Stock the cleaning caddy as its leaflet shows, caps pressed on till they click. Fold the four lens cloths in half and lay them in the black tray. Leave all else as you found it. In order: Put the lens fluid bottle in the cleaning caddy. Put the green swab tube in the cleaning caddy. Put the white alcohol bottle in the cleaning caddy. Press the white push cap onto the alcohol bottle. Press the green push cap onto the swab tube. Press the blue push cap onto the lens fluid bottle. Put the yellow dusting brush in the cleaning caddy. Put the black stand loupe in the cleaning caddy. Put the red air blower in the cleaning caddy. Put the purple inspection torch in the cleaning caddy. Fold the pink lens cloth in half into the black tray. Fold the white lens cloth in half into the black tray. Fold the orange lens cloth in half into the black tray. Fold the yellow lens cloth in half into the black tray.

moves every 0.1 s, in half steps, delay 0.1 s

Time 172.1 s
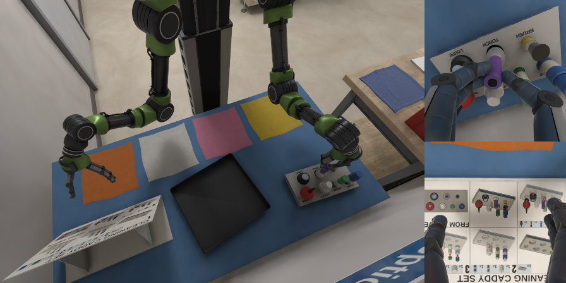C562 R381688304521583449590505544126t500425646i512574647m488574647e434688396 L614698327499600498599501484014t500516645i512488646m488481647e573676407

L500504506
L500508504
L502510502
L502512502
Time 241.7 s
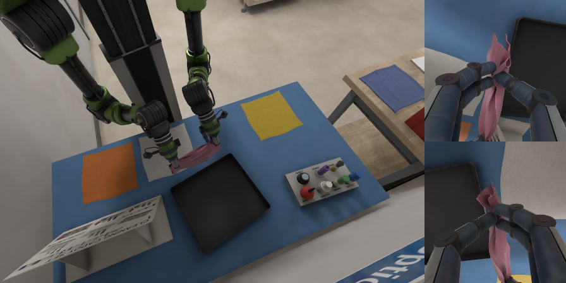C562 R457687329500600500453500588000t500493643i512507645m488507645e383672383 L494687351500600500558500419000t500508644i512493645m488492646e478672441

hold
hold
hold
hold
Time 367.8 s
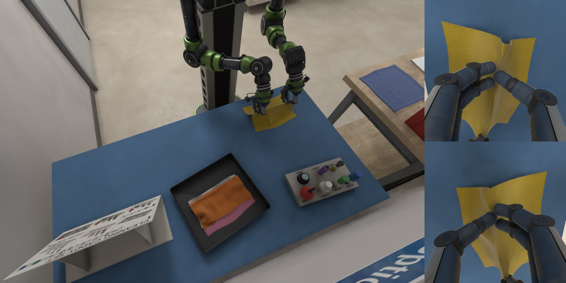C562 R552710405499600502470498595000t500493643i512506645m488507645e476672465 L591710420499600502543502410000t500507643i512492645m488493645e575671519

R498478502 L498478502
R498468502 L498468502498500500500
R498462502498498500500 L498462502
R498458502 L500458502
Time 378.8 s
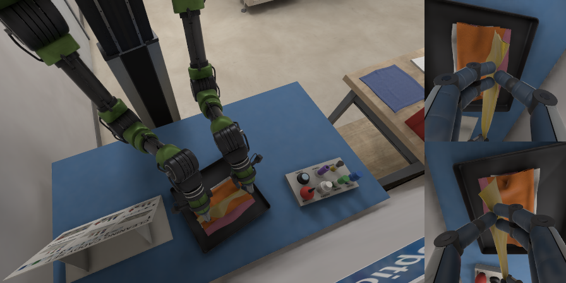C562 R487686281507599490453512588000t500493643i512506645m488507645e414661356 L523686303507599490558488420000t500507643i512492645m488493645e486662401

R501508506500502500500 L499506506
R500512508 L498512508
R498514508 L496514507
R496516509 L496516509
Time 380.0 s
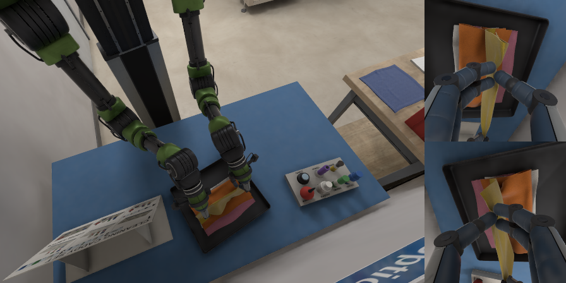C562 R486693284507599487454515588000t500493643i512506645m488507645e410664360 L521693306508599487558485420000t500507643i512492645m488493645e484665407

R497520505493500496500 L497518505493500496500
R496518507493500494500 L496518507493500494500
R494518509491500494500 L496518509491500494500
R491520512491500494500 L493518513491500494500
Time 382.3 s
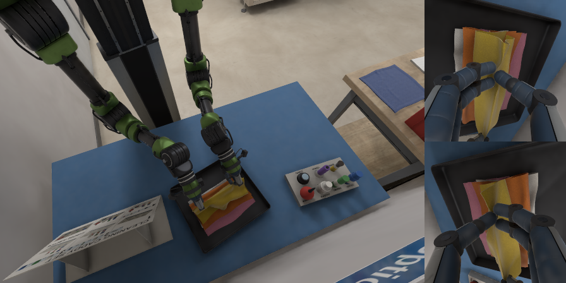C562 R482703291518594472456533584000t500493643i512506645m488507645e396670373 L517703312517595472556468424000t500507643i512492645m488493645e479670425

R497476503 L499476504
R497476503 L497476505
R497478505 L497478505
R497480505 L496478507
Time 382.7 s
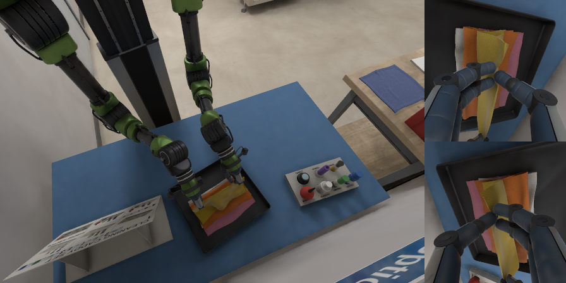C562 R482700291518594472456533584000t500493643i512506645m488507645e396670373 L517700313517595472556468424000t500507643i512492645m488493645e479670425

R496482507 L496482507
R496486507 L496486507
R496488507 L497490505
R497492505 L497492505
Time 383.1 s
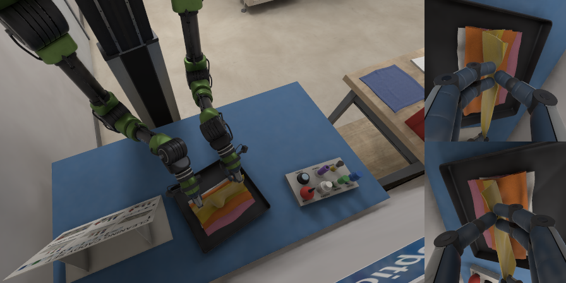C562 R481697292518594472456533584000t500493643i512506645m488507645e396670373 L516697314517595472556468424000t500507643i512492645m488493645e479670425

hold
hold
hold
R497506503500500502500 L497506503
R494514507 L494514507500500498500
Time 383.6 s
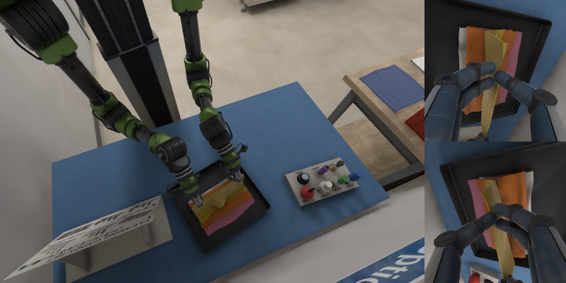C562 R481697292518594472456533584000t500493643i512506645m488507645e396670373 L516697314517595472556468424000t500507643i512492645m488493645e479670425

R491522512 L491522512
R490526514 L490528516
R487530518 L489530518
R487532519 L489532520
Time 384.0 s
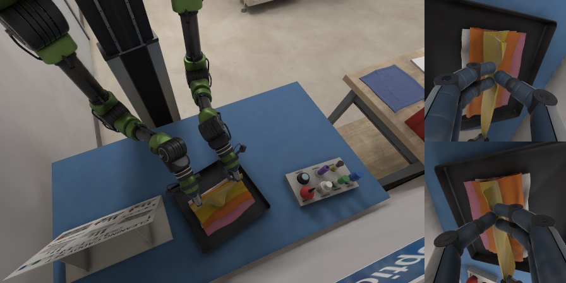C562 R480701294517595472456532584000t500493643i512506645m488507645e394670375 L515701316518595473556468424000t500507643i512492645m488493645e478671428

R487532521 L487532521t500496499
R486534523 L486534523
R486532523 L487532521
R487528521 L487528521m500504499
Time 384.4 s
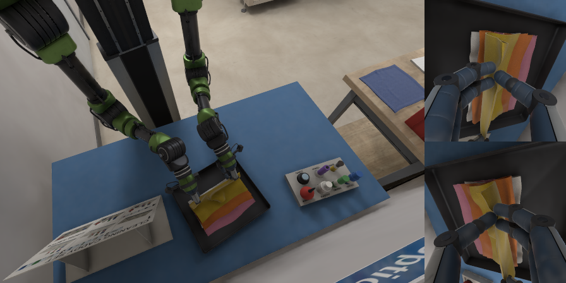C562 R478707297517595472456533584000t500493643i512506645m488507645e390671378 L513707319518595473556467424000t500507643i512492645m488493645e477671433

R490518514 L490518514i500504499
R494508507
hold
L500500502t500495498
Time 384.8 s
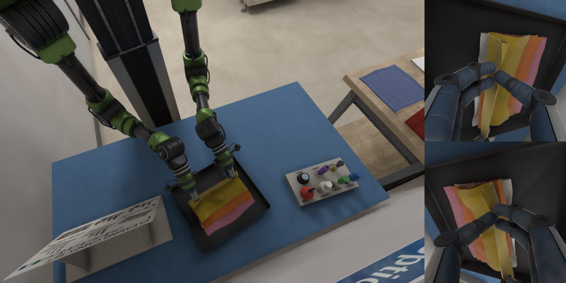C562 R476710300517595472456533584000t500493643i512506645m488507645e389671379 L512710321518594472556467424000t500507644i512492645m488493646e476672435

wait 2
Lm500505498
R499500504 L499500504
R496508507500502500500 L496508507
R493516513 L493516513500500502500
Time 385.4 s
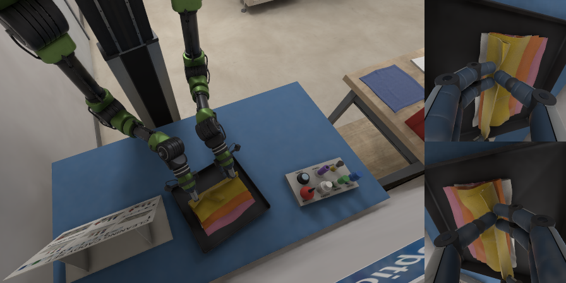C562 R476710300517595472456532584000t500493643i512506645m488507645e388671379 L512710322518595473556467424000t500507644i512492646m488493646e476672435

R490524516 L490524516
R489526518 L489526518
R489528520 L489528518
R489526518 L489528518
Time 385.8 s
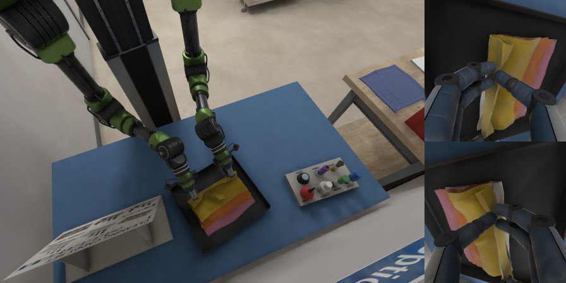C562 R475715302517595472456532584000t500493643i512506645m488507645e386672381 L510715324517595472556468424000t500507644i512492646m488493646e476672438

R489528518 L489526518
R490524516 L490524516
R493516513 L491516512
R496508507
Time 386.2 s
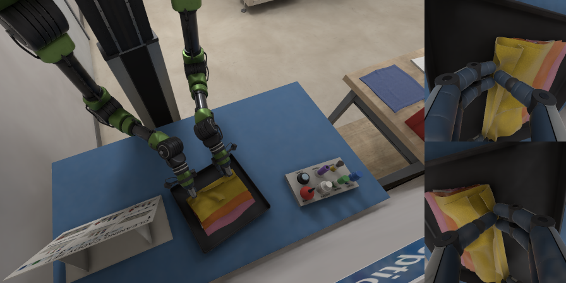C562 R473719305517595472456532584000t500493643i512506645m488507645e384672382 L508719327517595472556468424000t500507644i512492646m488493646e475672441

hold
hold
hold
hold
R495500503505500503500 L499500504504500501500
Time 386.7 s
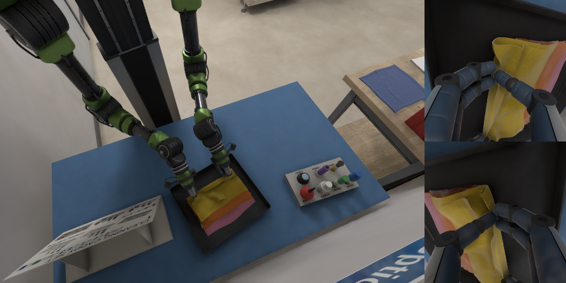C562 R473719305517595472456532584000t500493643i512506645m488507645e383672383 L508719327517595472556468424000t500507644i512492646m488493646e475672441

R495500505511498505500 L497502505509500504500
R495500505515498508500 L497504505513500507500
R497500505515500508500 L496504507514500510500
R497500505513500507500t500501500i500499500m500499500 L496500507512500509500t500498499i500502499m500502499
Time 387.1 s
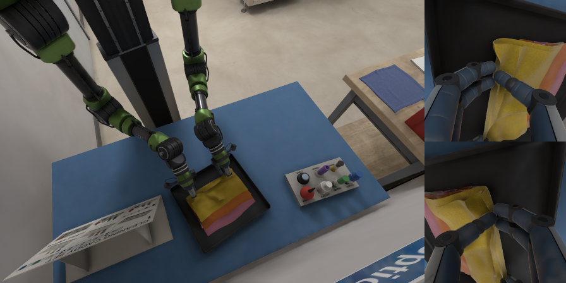C562 R472720306513597479455525586000t500493643i512506645m488507645e385672381 L508720328513597478557475422000t500507644i512492646m488493646e475672439

R496500507511500507500t500496501i500504501m500504501 L497498505511500507500t500504501i500497500m500497500
R496498507511500507500t500492502i500507501m500507501 L497498505511500507500t500507502i500494501m500493501
R496498507511500507500t500492502i500508501m500507501 L495498505511500507500t500508502i500494501m500493501
R497496505509500506500t500493501i500507501m500506501 L497498505509500504500t500507501i500494501m500493501
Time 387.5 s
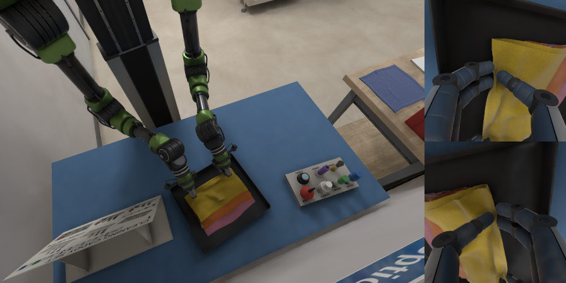C562 R472720307509599486454517587008t500487645i512512646m488512646e387671380 L507720329509598485558482420008t500513645i512488646m488488646e476672436

Rt500495501i500505501m500505501 L497496505507500504500i500495500
R497496505503500503500t500496500i500504500m500504500 L497496505t500504500i500495500m500496500
R495496505t500496500i500504500m500505500 L496494507t500504500i500496500m500496500
R496494507t500496500i500504500 L497494505t500504500i500496500m500496500
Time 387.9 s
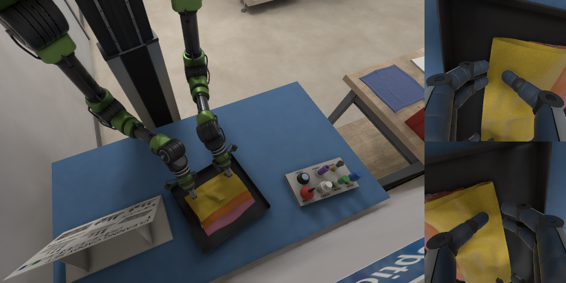C562 R471720308507599488454514588018t500482645i512517646m488517647e388671379 L507720329507599488558486420018t500518646i512483646m488483647e476672435

R497494505 L497494505
hold
hold
hold
R498492501499500498500t500497500i500503500m500503500 L498490501t500503500i500497500m500497500
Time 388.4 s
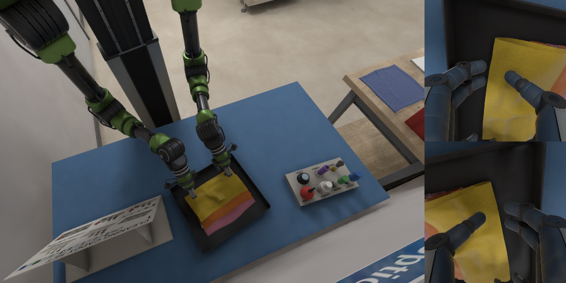C562 R471719308507599489454513588024t500479645i512520646m488520647e388671379 L506719330507599488558486420024t500521646i512480646m488480647e476672436

R497486503t500496500i500504500m500505500 L497482503t500504500i500496500m500496500
R497478503497500497500t500495500i500505500m500505500 L497476503498500500500t500505500i500495500m500495500
R499474504m500504500 L497472503497500497500m500496500
R499470504t500495500i500505500m500505500 L497470503t500505500i500495500m500495500
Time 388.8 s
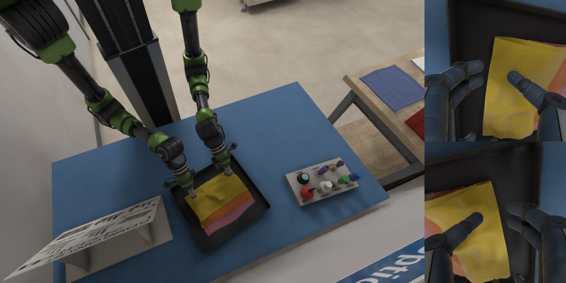C562 R471716309508599487454515587034t500474646i512525647m488525647e387671380 L506716330508599487558485420033t500526646i512475646m488475647e476672436

R497468505496500499500 L497468503497500497500
R497464505t500495500i500506500m500505500 L497466505t500505500i500494500m500494500
R496464507497500497500i500504500 L496464507497500497500i500496500m500496500
R496462509497500497500t500495500i500506500m500506500 L494462509t500505500i500494500m500494500
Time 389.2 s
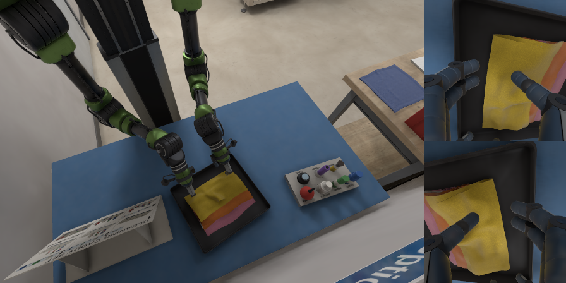C562 R471711309509599486454517587043t500469646i512530647m488529647e387671380 L506711331509599486558483420043t500531646i512470647m488471647e476672437

R493462511497500497500i500503500m500504500 L493462513497500497500i500497500m500496500
R491462512497500497500t500494500i500506500m500506500 L492462515496500499500t500506500i500494500m500494500
R490462514497500497500t500496500i500504500m500504500 L490462514496500499500t500504500i500497500m500497500
R487462518496500499500t500494500i500506500m500506500 L490462516495500497500t500506500i500494500m500494500
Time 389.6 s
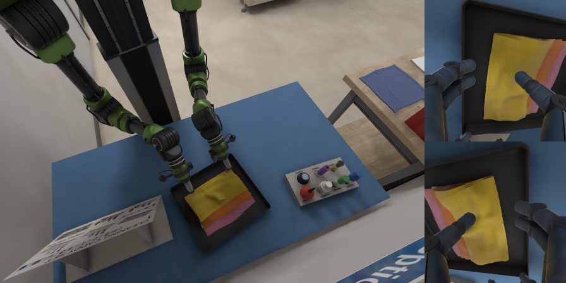C562 R469704311511598484454520587055t500463646i512536647m488535647e385672382 L505704333510598483558481421055t500537646i512465646m488464647e475672439

R489462518494500499500t500497500i500504500m500504500 L487462518t500504500i500496500m500496500
R487464521495500497500t500494500i500506500m500506500 L487464521495500497500t500506500i500494500m500494500
R486466523495500497500t500496500i500504500m500504500 L486466523t500503500
R483468527t500494500i500506500m500506500 L484466525495500497500t500506500i500494500m500494500
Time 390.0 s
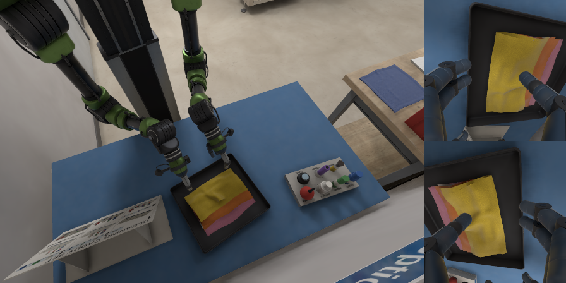C562 R467698314513597481455523586067t500457646i512541647m488541647e382672384 L503698336512597481557477421066t500542646i512459647m488459647e475672443

R483468527497500497500i500504500m500504500 L483468527t500504500i500496500m500496500
R480470530497500497500t500494500i500506500m500506500 L482470531497500497500t500506500i500494500m500494500
R480472532495500497500t500496500i500504500 L480472532495500497500i500496500m500496500
R479474534495500497500t500494500i500506500m500506500 L479474534t500506500i500494500m500494500
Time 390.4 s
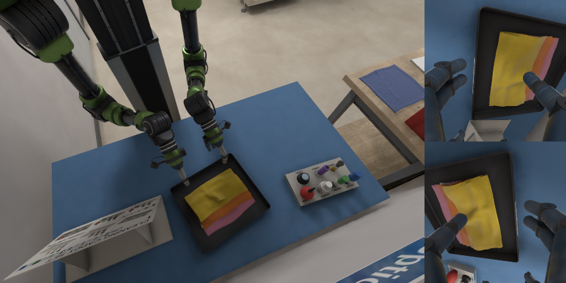C562 R465693319514597478455526585078t500452646i512547647m488547647e378672386 L500693341514597478557474422078t500548646i512453647m488453647e474672448

R477476536495500497500t500496500 L477476536495500497500t500504500
R476478537495500497500t500494500i500506500m500506500 L476478537t500506500i500494500m500494500
R476480537 L476480537495500497500
R476482539496500499500t500495500i500506500m500506500 L476482539t500506500i500494500m500494500
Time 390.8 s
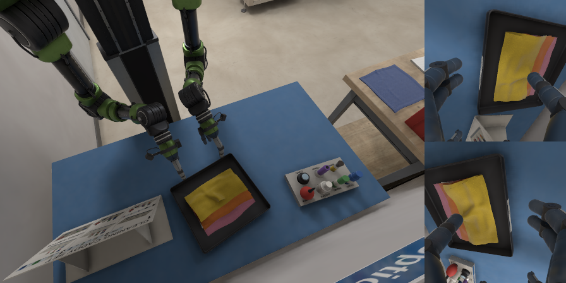C562 R461689324516596475456529585089t500446646i512552647m488552647e373671388 L496689346515596476556471422088t500553646i512448647m488448647e474671453

R476484539497500497500t500496500 L476484539495500497500
R475486541495500497500t500495500i500506500m500506500 L474486541t500505500i500494500m500494500
R474488541t500495500 L474488541497500497500t500504500i500495500
R474490541497500497500t500494500i500506500m500505500 L474490541497500497500t500505500i500494500m500494500
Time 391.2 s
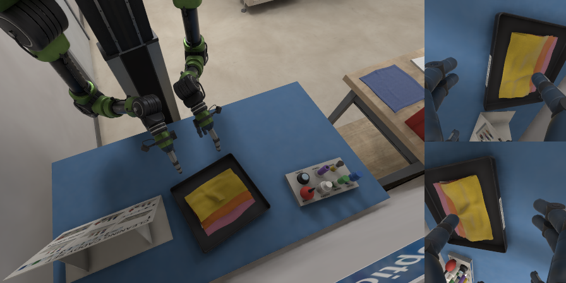C562 R457686331517595472456533584102t500440646i512559647m488559647e364670391 L492686353517595473556468423101t500560646i512441647m488441647e476669462

R476492539497500497500t500495500m500505500 L476492539497500497500t500505500i500495500
R476494539t500495500i500505500m500505500 L476494539496500499500t500505500i500495500m500495500
R476494537496500499500t500496500i500505500m500505500 L476494537496500499500t500505500i500495500m500495500
R477496536496500499500t500495500i500505500m500505500 L477496536496500499500t500505500i500495500m500495500
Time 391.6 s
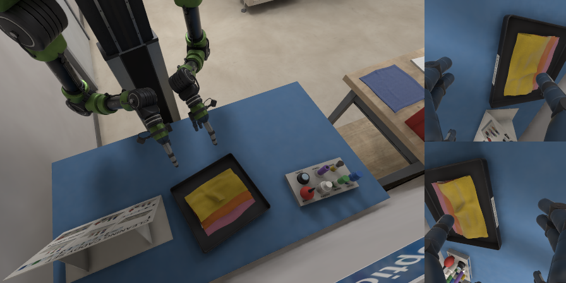C562 R452685338519594471457535583114t500434646i512565647m488565647e357668391 L488685360518594471555465424114t500566646i512435647m488435647e479667470

R479496534t500495500i500505500m500505500 L479496536t500505500i500496500m500495500
R480498532499500498500t500496500i500504500m500504500 L480498532499500498500t500504500i500496500m500496500
R482498531499500498500t500496500i500504500m500504500 L482498531499500498500t500504500i500496500m500496500
R483500527t500496500i500504500m500504500 L483498527t500504500i500496500m500496500
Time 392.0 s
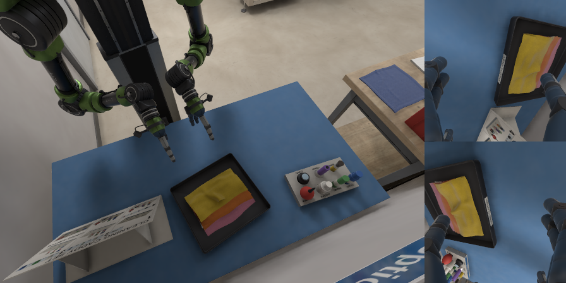C562 R449685343520593469457537583126t500428646i512571647m488571647e350667390 L484685365520593469555464425126t500572646i512429647m488429647e484665475

R486500523498500500500 L486498523498500500500
L490500514498500500500
hold
hold
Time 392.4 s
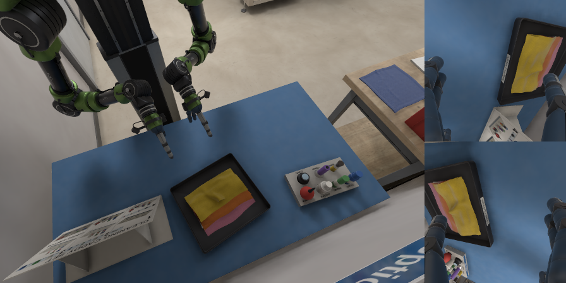C562 R447685346520593468457538582126t500425646i512574647m488574647e347666389 L482684368520593468555463425126t500575646i512426647m488426647e487664478

R500498502
hold
hold
hold
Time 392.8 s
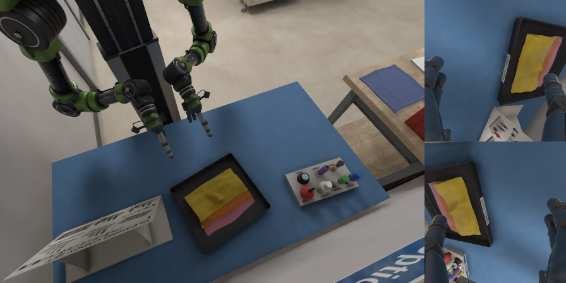C562 R447685346520593468457537582126t500425646i512574647m488574647e347666388 L482685368520593468555463425126t500575646i512426647m488426647e487664478

hold
hold
hold
